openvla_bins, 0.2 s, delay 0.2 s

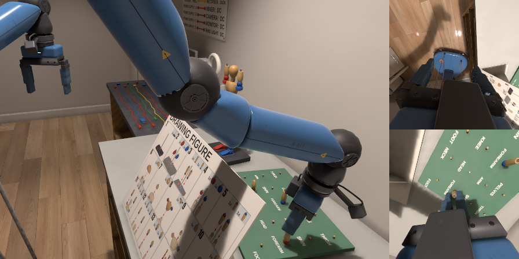R 220 219 690, -24 82 52, 54 -33 77, 14. L -421 -118 874, -3 91 41, 100 3 0, 94. Base. Camera 1325, 3 -91 -41

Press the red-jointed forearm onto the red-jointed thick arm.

128 128 128 128 128 128 0 128 128 128 128 128 128 255 128 128 128
